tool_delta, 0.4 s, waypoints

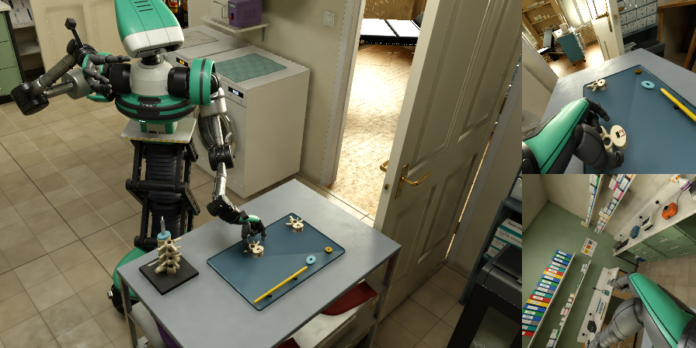R -376 489 1204, 94 -10 -32, -29 24 -93, 96, tips 15 -12 123, 21 106 124, 4 106 125, -13 107 122, -28 104 102. L 32 1131 1233, 24 94 -23, -70 1 -72, 40, tips 15 -9 124, 15 -84 125, 7 -44 74, -10 -40 66, -21 -40 59. Base. Camera 1190, 3 56 83, 100 -5 0

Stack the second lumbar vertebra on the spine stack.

R500500500 L495494539501500499499t500500500i500500500m500500500r500500500l501500500 B500500500
